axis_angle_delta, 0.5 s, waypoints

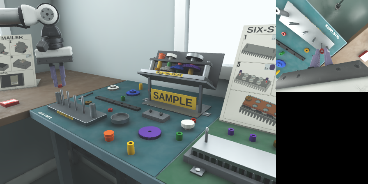R 610 141 98, 0 0 -100, -70 71 0, 14. Base. Camera 165 -443 269, 82 49 -30, 50 -87 -4

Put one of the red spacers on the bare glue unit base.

position: 0.2 0.0 -1.0; gripper: 0.0
base: 0.0 0.0 0.0
